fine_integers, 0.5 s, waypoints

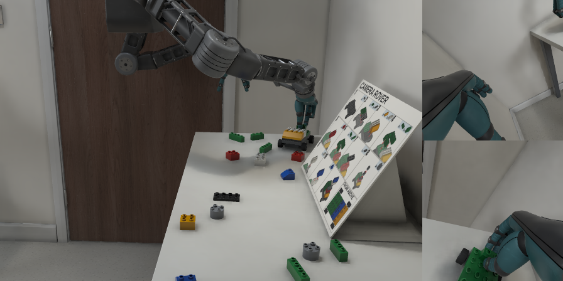R 565 -136 58, -2 1 -100, 52 86 0, 11, tips 15 33 124, 24 58 125, 7 59 125, -11 43 56. L 360 232 121, 1 0 -100, -100 0 -1, 96, tips 15 12 123, 21 -106 124, 4 -106 125, -13 -107 122. Base. Camera 158 -1616 449, 6 96 -29, 100 -6 1
56502,-13596,5812,-8371,-30095,-19,1064,1539,3312,12421,2361,5849,12534,667,5902,12548,-1071,4283,5602,36047,23197,12065,-22204,22131,-29,9600,1504,1198,12309,2111,-10565,12424,396,-10619,12530,-1255,-10690,12154,0,0,0

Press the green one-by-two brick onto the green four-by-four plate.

56501,-13598,5812,-8378,-30094,-8,3260,1506,2317,12453,2377,7031,12558,674,7079,12576,-1071,4183,6102,36055,23187,12068,-22203,22131,-32,9600,1504,1197,12309,2111,-10565,12424,396,-10618,12530,-1255,-10690,12154,-16,2,1
